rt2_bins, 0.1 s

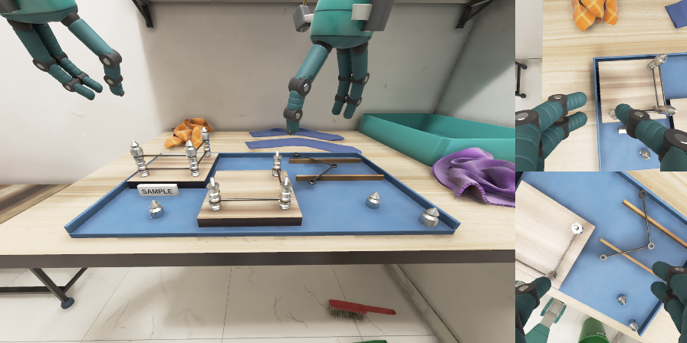R 473 -105 156, 18 1 -98, 57 -82 9, 105, tips 0 -62 146, 12 61 147, -12 61 147. L 520 257 195, 45 -5 -89, -11 -99 0, 29, tips 0 23 145, 12 -23 147, -12 -22 146. Base. Head -1 28. Camera 193 -1 202, 89 -1 -46, -1 -100 0

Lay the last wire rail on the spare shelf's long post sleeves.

0 131 124 128 128 129 125 71 128 129 129 128 126 129 128 126 129 128 128 128 128 128 128 197 128 128 128 128 128 128 128 128 128 128 128 128 128 128
